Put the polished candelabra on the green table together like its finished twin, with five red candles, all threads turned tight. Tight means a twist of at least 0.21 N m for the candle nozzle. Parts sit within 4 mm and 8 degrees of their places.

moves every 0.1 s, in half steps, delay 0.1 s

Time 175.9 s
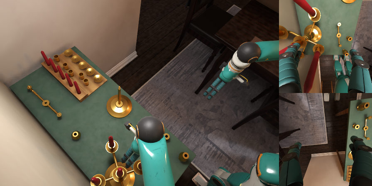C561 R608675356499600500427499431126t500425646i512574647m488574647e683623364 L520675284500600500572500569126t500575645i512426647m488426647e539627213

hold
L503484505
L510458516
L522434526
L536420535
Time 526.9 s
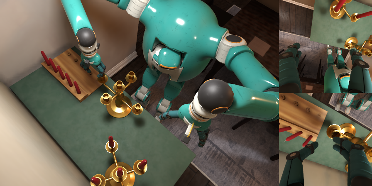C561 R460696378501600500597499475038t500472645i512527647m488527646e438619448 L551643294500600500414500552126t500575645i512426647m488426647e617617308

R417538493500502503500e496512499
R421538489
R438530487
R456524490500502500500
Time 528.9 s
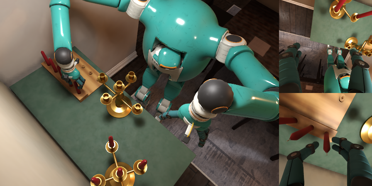C561 R437720375499600500596501474032t500475645i512524646m488524647e435628442 L551643294500600500414500552126t500575645i512426647m488426647e617617308

Rt500504500m500495500
Rt500504500i500496500m500495500
Rt500504500i500496500m500495500
Rt500504500i500496500m500495500
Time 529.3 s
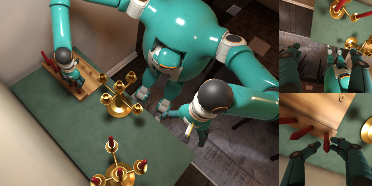C561 R437720375499600500596501474021t500480645i512519646m488518647e435628442 L551643294500600500414500552126t500575645i512426647m488426647e617617308

Rt500504500i500496500m500495500
Rt500504500i500496500m500495500
Rt500504500i500496500m500495500
Rt500504500i500496500m500495500
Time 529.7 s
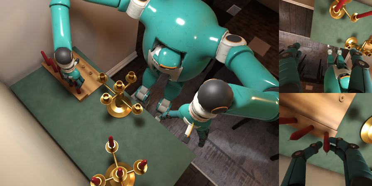C561 R437720375499600500596501474011t500485645i512514646m488512647e435628442 L551643294500600500414500552126t500575645i512426647m488426647e617617308

Rt500504500i500496500m500495500
Rt500501500i500501500m500499500
Rt500504498i500497499m500497498
Rt500508497i500494498m500494497
R500498500t500509496i500493497m500493497
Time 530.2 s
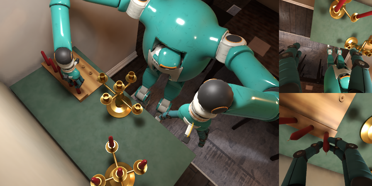C561 R437720375499600500596501474008t500487645i512513646m488510646e435628442 L551643294500600500414500552126t500575645i512426647m488426647e617617308

R500480500498500499500t500506497i500495498m500495498
R502460501t500507497i500494498m500494498
R502454501e505476512
R500458500
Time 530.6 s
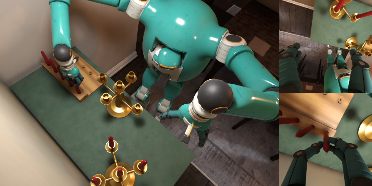C561 R437713375500600499597500474007t500487645i512513646m488510646e436625444 L551643294500600500414500552126t500575645i512426647m488426647e617617308

R500476500
R500492500
Rt500508497
Ri500493497m500493497
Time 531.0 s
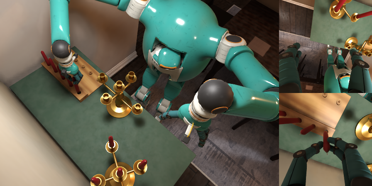C561 R437710375500600500597500474007t500487645i512513646m488510646e436624445 L551643294500600500414500552126t500575645i512426647m488426647e617617308

R501496498
R506474492500496500500
R514450483501492498500t500509497
R527428473501490498500
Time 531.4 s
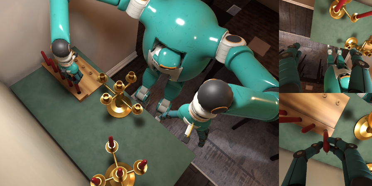C561 R439705374500600500597500477006t500487645i512512646m488509646e437622445 L551643294500600500414500552126t500575645i512426647m488426647e617617308

R540416465501490498500t500509496i500493497
R546414460500490500500i500492497
R549416460500490500500t500509496m500493497
R551416461501490498500e516464462
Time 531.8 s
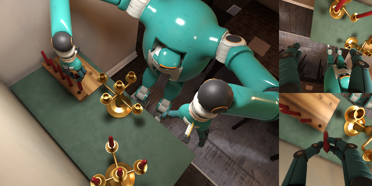C561 R448686366500600500599500484006t500488645i512513646m488509646e439616439 L551643294500600500414500552126t500575645i512426647m488426647e617617308

R553418461501490498500
R557420459501490498500
R560424459503490500500
R563428459502490501500
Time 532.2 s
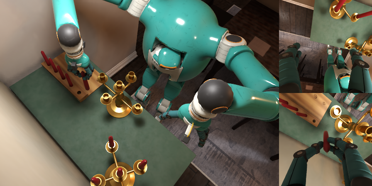C561 R461668357501600501600499492006t500488645i512513646m488509646e444609430 L551643294500600500414500552126t500575645i512426647m488426647e617617308

R567432457500488500500
R573440454501486498500
R573454454501484498500e543472439
R560478459501486498500
